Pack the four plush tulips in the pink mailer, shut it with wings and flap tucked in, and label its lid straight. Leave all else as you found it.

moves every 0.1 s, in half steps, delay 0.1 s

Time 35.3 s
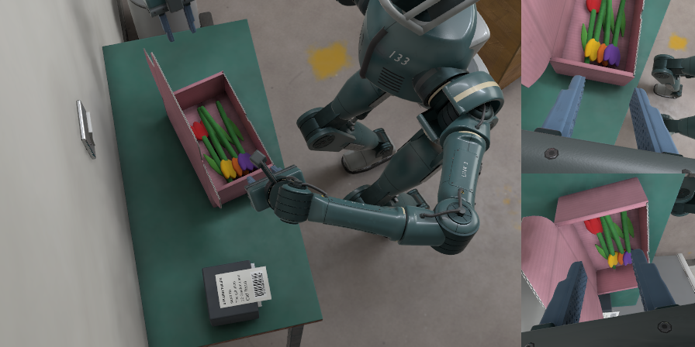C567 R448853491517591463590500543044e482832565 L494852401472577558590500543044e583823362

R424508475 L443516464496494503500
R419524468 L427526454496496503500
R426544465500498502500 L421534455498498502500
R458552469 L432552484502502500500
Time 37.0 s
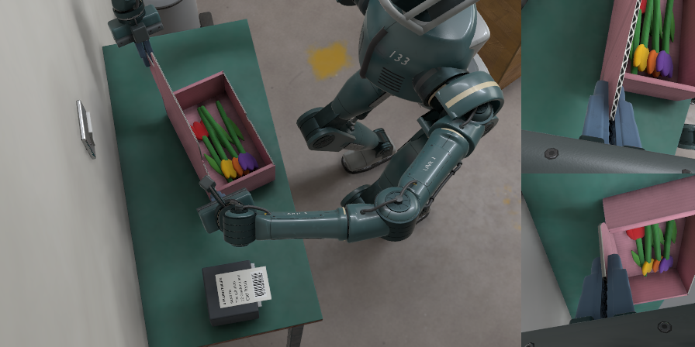C567 R428866481518591463590500543002e476835545 L469871396472577558590500543002e559832372

R507500503500512500500 L505500503500486500500
R511500504500522500500 L509500506500478500500
R515500503500530500500 L514500508500470500500
R517500503500536502500 L516502511500466502500
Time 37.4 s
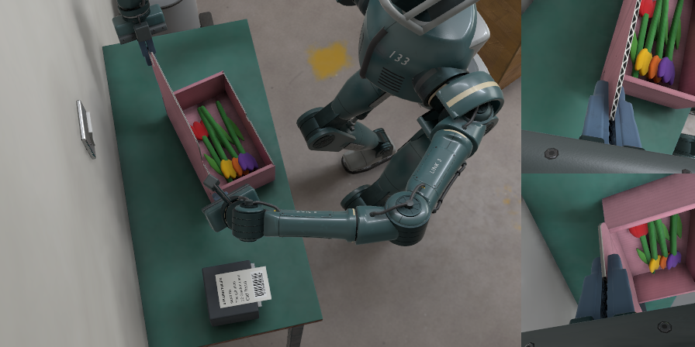C567 R430866481512591461595500531002e477836550 L471871397465577554584500555002e563830369

R517502503500536500500 L515502514500464502500
R517502503500536500500e513494540 L513502514500464500500
R516502501500538500500 L513502514500464500500
R518502499500538500500 L513502516500462500500
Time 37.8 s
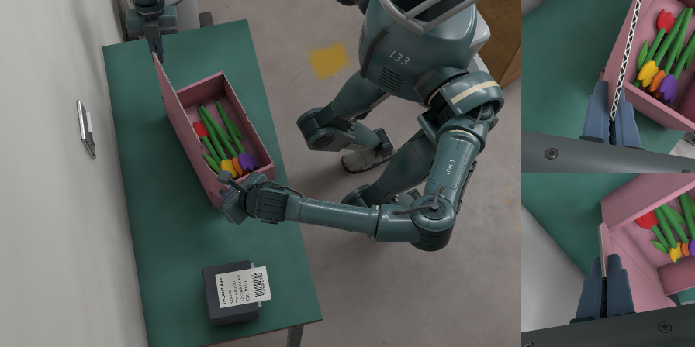C567 R434866482498591458600502500002e480835562 L474871400448576540562502578002e576824365

R518502499500536500500 L511502516500464502500
R518502499498536502500 L511502516500464502500
R518502499498538502500 L509504517500464502500
R518502497498538500500 L509504519500464502500e502454522
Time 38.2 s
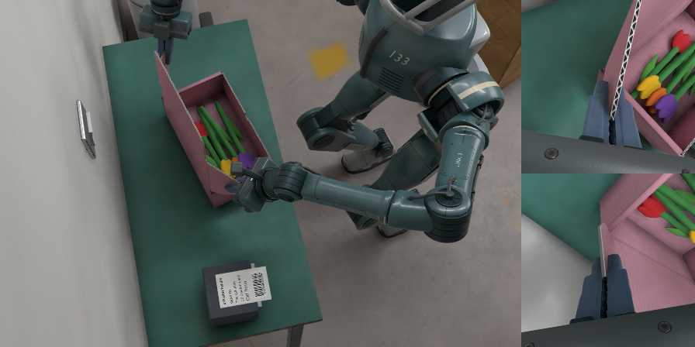C567 R438867482487590459597503475002e482835566 L476871403438575525541503591002e580817366

R518502497498536500500 L508504519500464502500e495470519
R517504495498536500500 L506504519500464502500e488484514
R517504495498538502500 L506506519500464502500e483500507
R517504493496536503500 L504506520501464504500e476508504
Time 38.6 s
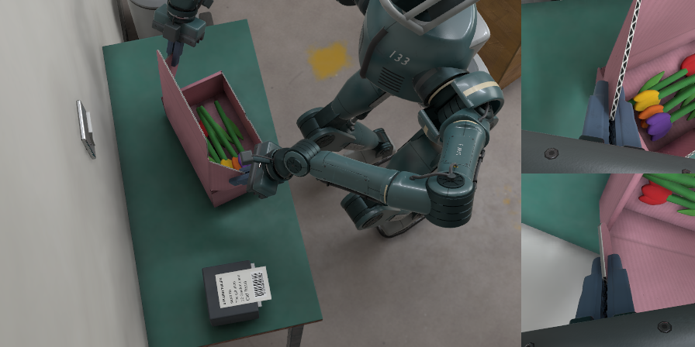C567 R442867480472588463584504446002e484834570 L478871408431572504510504599002e578809371

R517504493496536503500 L504506520501464506500
R517504493496536503500 L502506520501464506500
R517506493494536503500 L502506520501464506500
R515506491494536503500 L499508518501466508500
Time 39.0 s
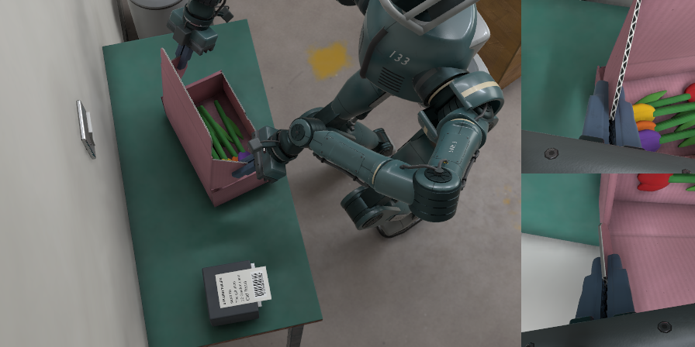C567 R445868479461586467568504427002e484833569 L479872411428569487486503599002e573809373

R517506491492536503500e495488485 L499508518501466508500
R517508491491534506500e495488485 L499510518502466510500
R517510493489532508500 L501512518501466514500
R518514497488528512500 L505516517499472518500e452504539
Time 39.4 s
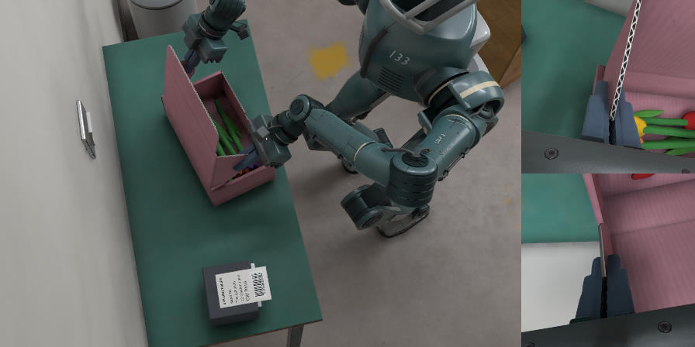C567 R449869477448581473546500411002e483831566 L479873416428562468460501592002e563808380

R520518500485520519500 L509520515496480523500
R520520507488506523500 L514524508490494524500
R516520509492494524500 L515524503487506521500
R510514508497490517500 L514520501488510514500
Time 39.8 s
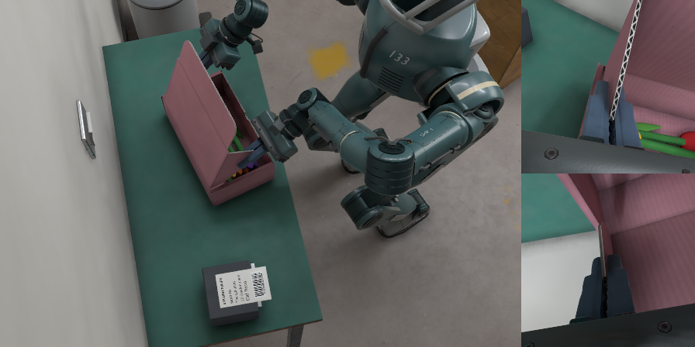C567 R453873478433568471537497407002e483833567 L481877418422545458451498587002e554810387

R505508505500492510520 L510514500493508507500
R503506504
R502504502502498498500
hold
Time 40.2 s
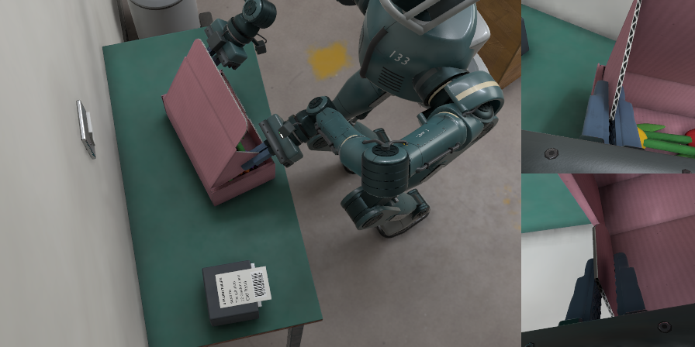C567 R454875479429562467542499409018e484836571 L483879418417538459455500590002e552812387

hold
hold
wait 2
R507492503502498500500
R516482507504496501500
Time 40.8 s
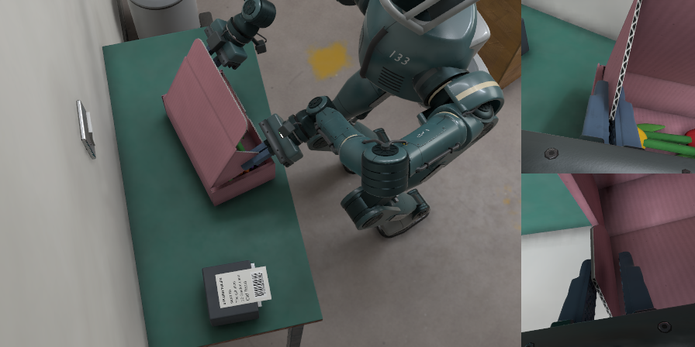C567 R455875479430563467542499409022e485836572 L483879418417538459455500590002e552812387

R526466511510490500500
R533452514516484497540
R528442511520478498540e517464515
R520440507522474498540
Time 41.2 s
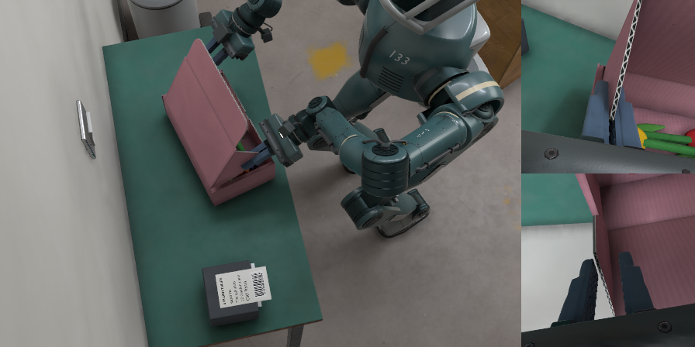C567 R461866481434567466551507414026e488831575 L483879418417538459456500590002e552812387

R510442500524472498540
R503446495524472498540
R496446491522470498540
R494448489520470498532
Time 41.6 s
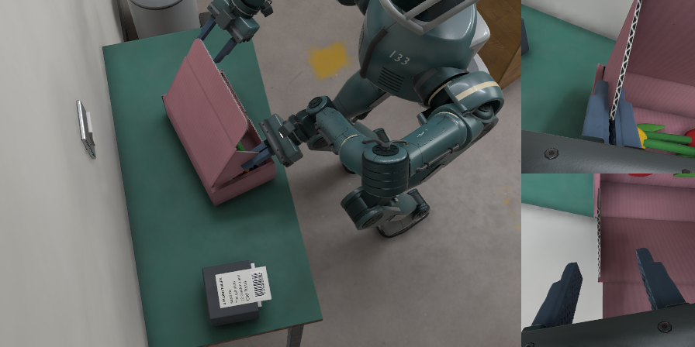C567 R463853481442574465568520430062e489825574 L483879418417538459456500590002e552813387

R494448487520470498500
R494448481520468496500
R493446473518468497500e496466464
R492446465518468497500
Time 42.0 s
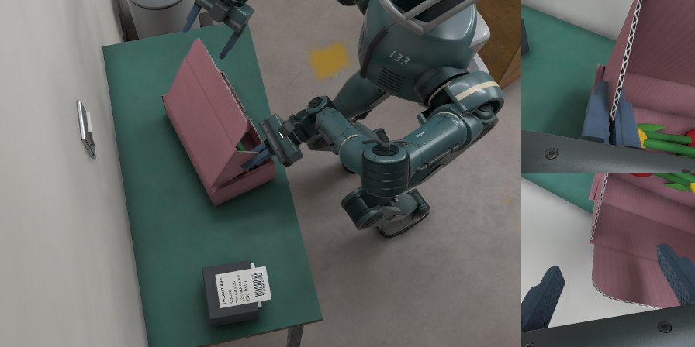C567 R462842478451580464582527449090e488821570 L483879418417538459456500590002e552813387

R492452457518468497500
R493462448520468498500
R491476451522470500500
R490486457522472500500
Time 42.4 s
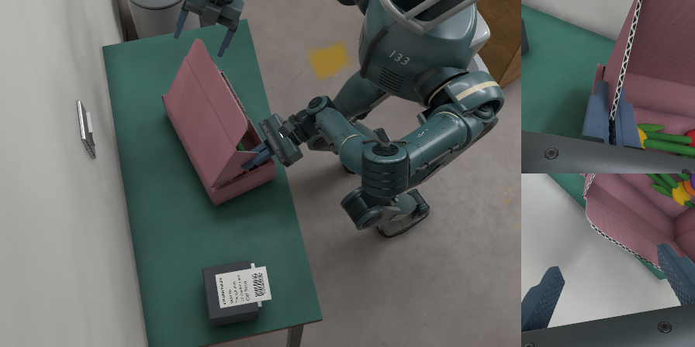C567 R460832469462586466592530474090e486813557 L483879418417538459456500590002e552812387

R489492463522472498500
R490498465522472498500
R490500465522472500500
R490502465522470500500
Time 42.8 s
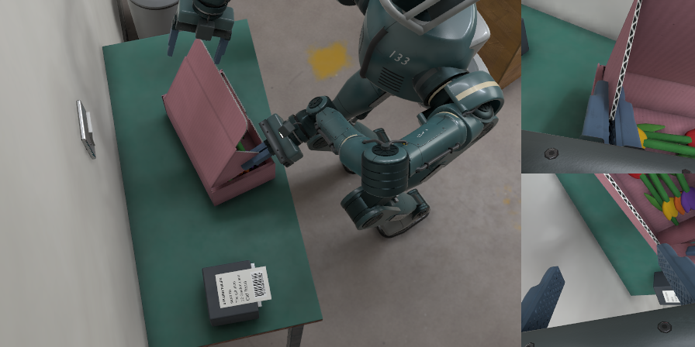C567 R458830460471592474595531500090e485809542 L483879418417538459456500590002e552812387

R490506467522470498500
R490512467522472496500
R493522463520472496500
R499530462518472497500
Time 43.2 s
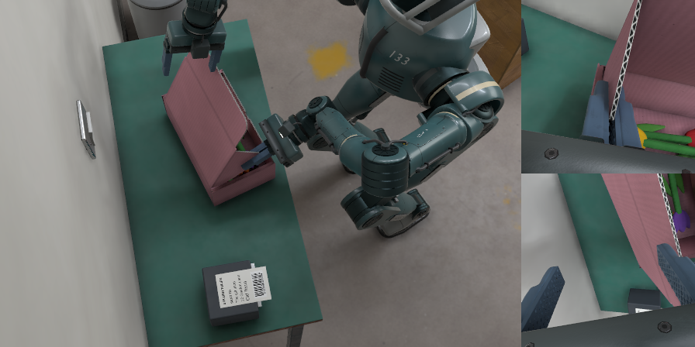C567 R456831453477596484593526527090e486808528 L483879418417538459456500590002e552812387

R510540476513480496500
R519548494509490492500
R524552508509498484500
R527554513512500477500
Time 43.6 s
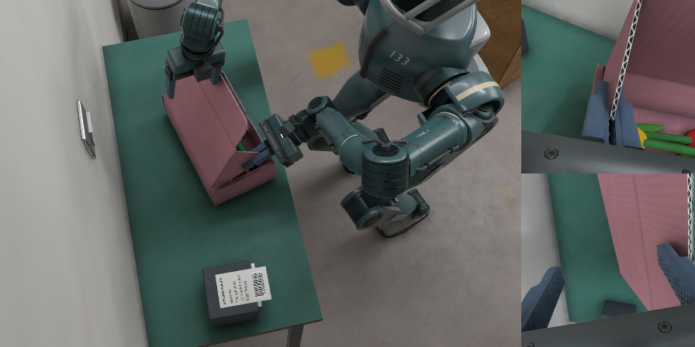C567 R458840448484598492588518544090e485812520 L483879418417538459456500590002e552812387

R525558512514500475500
R520564511512500475500
R518566509512500475500e491526494
R516566507512500477500e496516491
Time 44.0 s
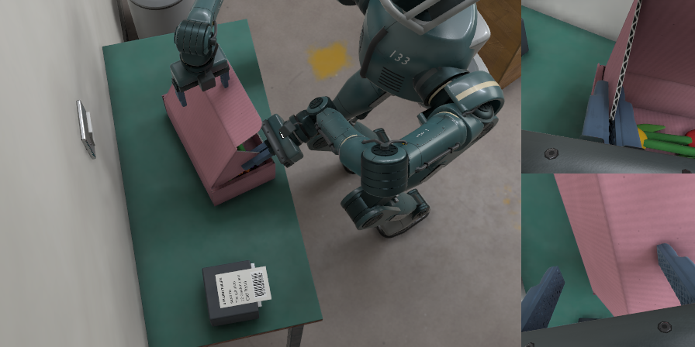C567 R464852451505600502589494545089e482819518 L483879418417537459456500590002e552813387

R507560503513500479500e497524482
R498558500511500480500e495532472
R494552499507500484500
R493542497505500493500
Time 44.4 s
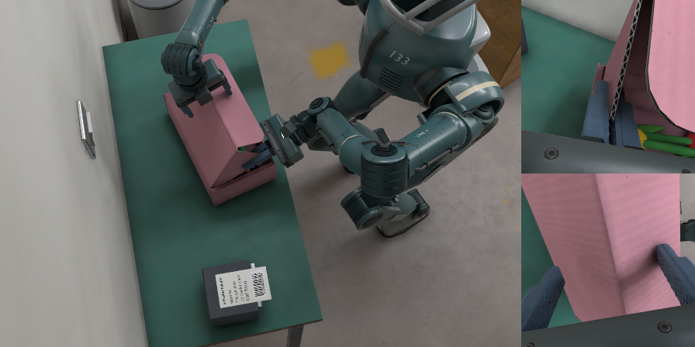C567 R464863451520597510587477544090e482822513 L483879418416536459456499590002e552813387

R493528497
R495520497500500500478
hold
R496510499
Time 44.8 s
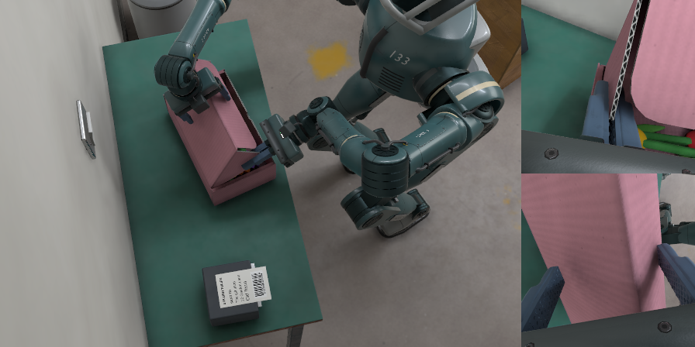C567 R464868451525596513586472543083e482826510 L483879418417537459456499590002e552813386

hold
R495506497498502502500
hold
hold
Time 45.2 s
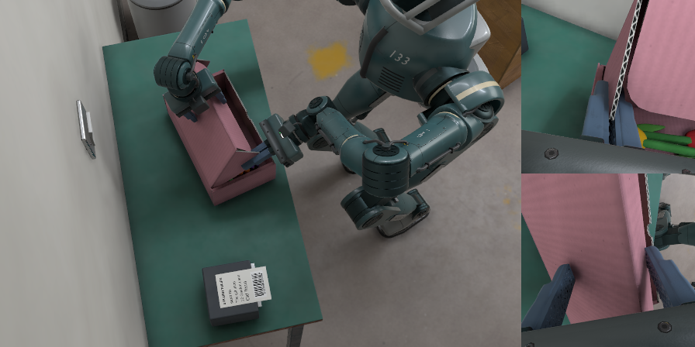C567 R463869451525596513586472543068e482826510 L483879418417538459456500590002e552813386

hold
hold
L500504498502500498516
hold
hold
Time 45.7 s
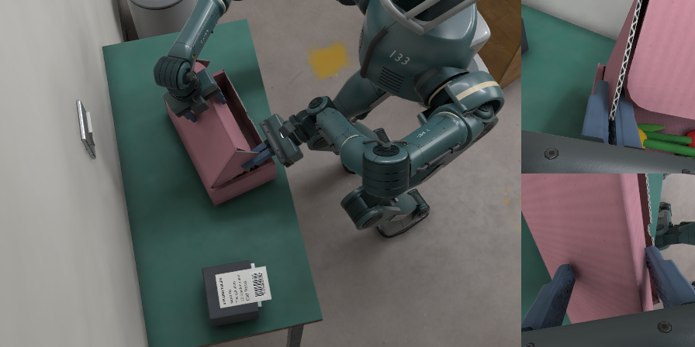C567 R463869451525596513586472543068e482826510 L483879418417538459456500590008e553813386

hold
hold
hold
L504500501e499494506
L513500506
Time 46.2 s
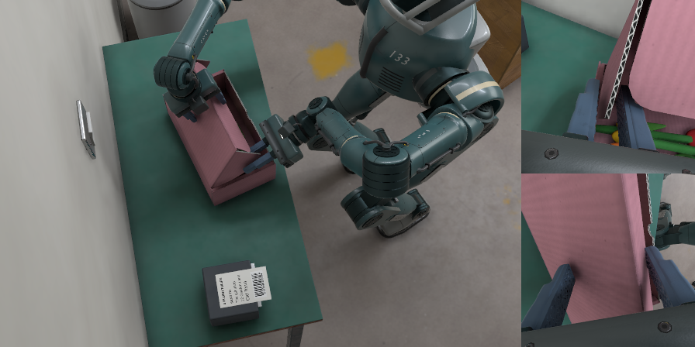C567 R463869451525596513586472543068e482826510 L483879418417539460456499590018e553812387

L529500513
L548502518497502496500
R500504498497500505500 L548502506492508491518
R504508499495500507500 L531502478487516486500e539474481
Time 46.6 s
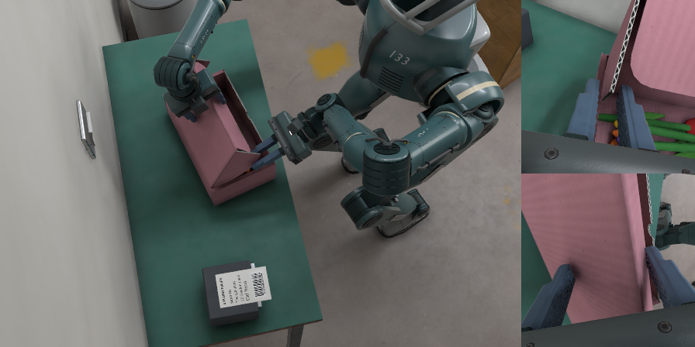C567 R463869451525596513586472543068e482826510 L489879421417540460457501590018e553811387

R509514503492502514500 L517504460482522481500e557472469
R511520506488502523500 L510504453480524479500e567490453
R516528509485500529500 L505504450480524479500e573512442
R521534513485500531500 L503504451480524481500e574524440
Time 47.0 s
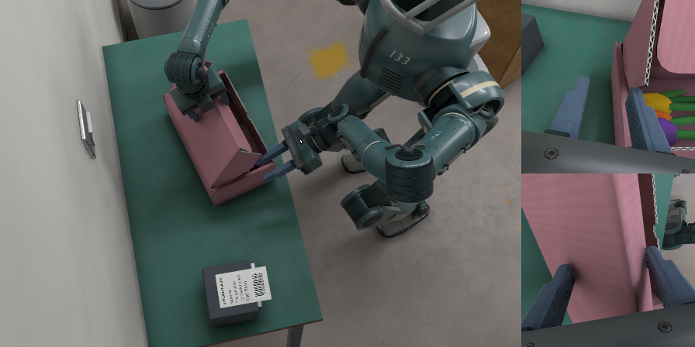C567 R465871451515599507588484544069e480825518 L494880414417546467472517594037e564807380

R518536511483500531500 L506504452478524482500e572528446
R516538511483500531500 L505504450478524482500e571530455
R514540510485500531500 L505506450476522482500e566532460
R512540510487500529500 L507506450475522484500e563534466
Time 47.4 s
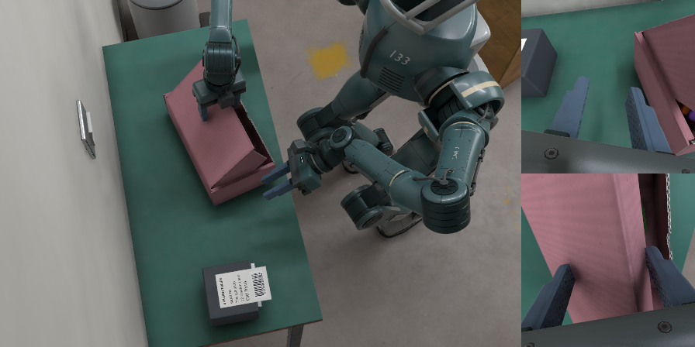C567 R470878453486599493589516544069e479823533 L496881402420554475496537593036e584815365

R510538508489500520500 L507508450475524484500e560534471
R507532507494500513500 L505508448475524486500e557536475
R505524505499500504500 L505510448474524489500e551538480
L505512450472524491500e548540483
